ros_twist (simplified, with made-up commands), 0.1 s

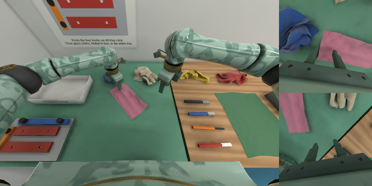R 455 -123 932, 0 1 -100, 77 -64 -1, 50. L 542 138 837, 0 -1 -100, -76 -65 1, 47. Base. Head 0 55. Camera 168 0 1290, 57 0 -82, 0 -100 0

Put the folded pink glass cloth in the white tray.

right_twist: {linear: {x: 0.000, y: 0.000, z: 0.000}, angular: {x: 0.00, y: 0.00, z: 0.00}}
right_gripper: {position: 0.051}
left_twist: {linear: {x: 0.006, y: 0.000, z: -0.027}, angular: {x: 0.00, y: 0.00, z: 0.00}}
left_gripper: {position: 0.047}
cmd_vel: {linear: {x: 0.000, y: 0.000}, angular: {z: 0.00}}
head: {pan: 0.00, tilt: 0.00}
